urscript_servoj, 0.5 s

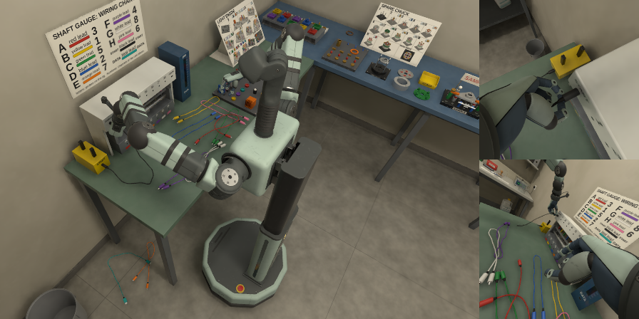R joints 161 37 -41 117 -53 -33 -65, 391 -301 1102, 4 42 -91, 67 66 34, 14, tips 13 21 105, 13 58 105, 6 36 62, -8 34 55. L joints 115 17 55 69 58 -13 74, 659 141 1074, 50 -57 -66, 1 -75 66, 0, tips 14 -33 90, 19 -40 91, 6 -37 54, -8 -35 48. Torso joints 806. Base. Camera -220 718 2106, 27 -56 -79, -85 -53 8
servoj([2.8082, 0.6491, -0.7241, 2.0492, -0.9222, -0.5844, -1.1412]) # right
rq_move(212) # right
set_thumb([0.013, 0.021, 0.105]) # right
set_index([0.013, 0.058, 0.105]) # right
set_middle([0.006, 0.036, 0.062]) # right
set_ring([-0.008, 0.034, 0.055]) # right
servoj([2.0085, 0.3040, 0.9685, 1.2095, 1.0187, -0.2285, 1.2996]) # left
rq_move(255) # left
set_thumb([0.014, -0.033, 0.090]) # left
set_index([0.019, -0.040, 0.091]) # left
set_middle([0.006, -0.037, 0.054]) # left
set_ring([-0.008, -0.035, 0.048]) # left
set_torso([0.806])
set_base([0.000, 0.000, 0.0000])

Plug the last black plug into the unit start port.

servoj([2.8047, 0.6504, -0.7212, 2.0478, -0.9211, -0.5828, -1.1415]) # right
rq_move(210) # right
set_thumb([0.013, 0.021, 0.104]) # right
set_middle([0.005, 0.036, 0.062]) # right
set_ring([-0.008, 0.034, 0.056]) # right
servoj([2.0151, 0.3159, 0.9714, 1.2229, 1.0124, -0.2166, 1.3009]) # left
set_thumb([0.015, -0.037, 0.088]) # left
set_index([0.018, -0.037, 0.088]) # left
set_middle([0.006, -0.038, 0.053]) # left
set_ring([-0.008, -0.035, 0.047]) # left
